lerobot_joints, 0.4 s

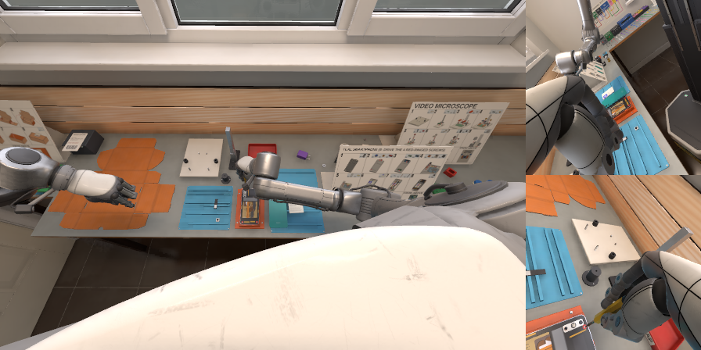R joints 16 28 -55 111 6 -67 44, 507 -73 124, -3 1 -100, 92 39 -2, 4, tips 17 38 134, 26 58 135, 8 59 135, -11 38 70. L joints 53 78 -88 96 -38 57 67, 451 300 273, -6 -16 -98, 31 94 -17, 0, tips 23 -48 87, 19 -52 135, 6 -47 80, -11 -44 71. Torso joints 911. Base. Head -18 60. Camera 118 -19 829, 47 -16 -87, -31 -95 0
{"right_j1.pos": 16.1, "right_j2.pos": 28.3, "right_j3.pos": -55.3, "right_j4.pos": 110.8, "right_j5.pos": 5.7, "right_j6.pos": -66.6, "right_j7.pos": 44.2, "right_grip.pos": 4, "right_thumb_x.pos": 16.5, "right_thumb_y.pos": 38.0, "right_thumb_z.pos": 133.6, "right_index_x.pos": 25.8, "right_index_y.pos": 58.2, "right_index_z.pos": 135.0, "right_middle_x.pos": 7.7, "right_middle_y.pos": 58.9, "right_middle_z.pos": 135.4, "right_ring_x.pos": -10.8, "right_ring_y.pos": 37.9, "right_ring_z.pos": 70.3, "left_j1.pos": 52.9, "left_j2.pos": 78.5, "left_j3.pos": -87.7, "left_j4.pos": 95.7, "left_j5.pos": -37.6, "left_j6.pos": 57.1, "left_j7.pos": 66.8, "left_grip.pos": 0, "left_thumb_x.pos": 22.5, "left_thumb_y.pos": -47.8, "left_thumb_z.pos": 86.5, "left_index_x.pos": 18.8, "left_index_y.pos": -52.2, "left_index_z.pos": 134.7, "left_middle_x.pos": 6.2, "left_middle_y.pos": -46.7, "left_middle_z.pos": 79.9, "left_ring_x.pos": -10.7, "left_ring_y.pos": -43.5, "left_ring_z.pos": 71.1, "t1.pos": 910.6, "forward.pos": 0.0, "left.pos": 0.0, "turn_left.pos": 0.0, "pan.pos": -18.1, "tilt.pos": 59.9}

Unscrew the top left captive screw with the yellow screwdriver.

{"right_j1.pos": 12.3, "right_j2.pos": 20.4, "right_j3.pos": -53.1, "right_j4.pos": 108.2, "right_j5.pos": -8.4, "right_j6.pos": -77.0, "right_j7.pos": 57.2, "right_grip.pos": 0, "right_thumb_x.pos": 19.6, "right_thumb_y.pos": 55.1, "right_thumb_z.pos": 127.6, "right_index_x.pos": 23.6, "right_index_y.pos": 49.7, "right_index_z.pos": 131.6, "right_middle_x.pos": 6.3, "right_middle_y.pos": 47.9, "right_middle_z.pos": 129.9, "right_ring_x.pos": -10.8, "right_ring_y.pos": 37.9, "right_ring_z.pos": 70.3, "left_j1.pos": 53.0, "left_j2.pos": 78.4, "left_j3.pos": -87.7, "left_j4.pos": 95.8, "left_j5.pos": -37.7, "left_j6.pos": 57.1, "left_j7.pos": 67.0, "left_grip.pos": 0, "left_thumb_x.pos": 23.0, "left_thumb_y.pos": -47.8, "left_thumb_z.pos": 86.6, "left_index_x.pos": 18.2, "left_index_y.pos": -52.3, "left_index_z.pos": 134.8, "left_middle_x.pos": 6.2, "left_middle_y.pos": -46.7, "left_middle_z.pos": 79.8, "left_ring_x.pos": -10.6, "left_ring_y.pos": -43.5, "left_ring_z.pos": 71.0, "t1.pos": 910.4, "forward.pos": 0.0, "left.pos": 0.0, "turn_left.pos": 0.0, "pan.pos": -17.9, "tilt.pos": 59.9}
